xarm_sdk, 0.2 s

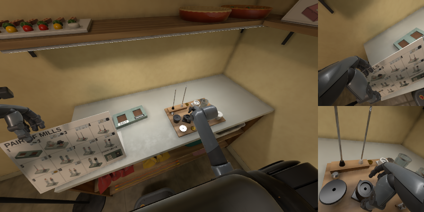R 522 -371 57, 17 30 -94, 79 -62 -5, 43, tips 17 6 123, 27 87 125, 6 44 75, -13 40 67. L 434 356 338, -34 -9 -94, -90 -26 35, 59, tips 17 -9 124, 27 -85 125, 6 -85 125, -16 -85 121. Base. Head -16 47. Camera 127 -22 677, 66 -19 -73, -28 -96 0
right.set_servo_cartesian([522.3, -371.1, 56.6, -176.7, -19.6, 50.8])
right.set_gripper_position(385)
right.move_thumb(17.0, 5.6, 123.5)
right.move_index(27.2, 87.3, 125.2)
right.move_middle(5.6, 43.9, 75.1)
right.move_ring(-13.1, 40.1, 67.2)
left.set_servo_cartesian([433.6, 355.8, 337.6, 159.6, 0.6, -74.1])
left.set_gripper_position(526)
left.move_thumb(16.6, -8.8, 123.9)
left.move_index(27.0, -84.5, 124.8)
left.move_middle(5.6, -84.9, 124.6)
left.move_ring(-16.0, -85.0, 120.7)
base.move(0.0, 0.0, 0.0)
head.move(-16.0, 47.0)

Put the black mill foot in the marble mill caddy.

right.set_servo_cartesian([524.7, -366.6, 44.6, -176.8, -19.6, 50.8])
right.set_gripper_position(368)
right.move_thumb(16.5, 6.8, 123.8)
right.move_index(27.2, 85.3, 125.2)
right.move_middle(5.6, 43.2, 74.6)
right.move_ring(-13.1, 40.1, 66.4)
left.set_servo_cartesian([433.4, 355.8, 337.7, 159.6, 0.6, -74.1])
left.set_gripper_position(530)
left.move_thumb(16.7, -8.5, 123.8)
left.move_index(27.1, -84.7, 124.8)
left.move_middle(5.6, -85.1, 124.7)
left.move_ring(-16.1, -85.2, 120.7)
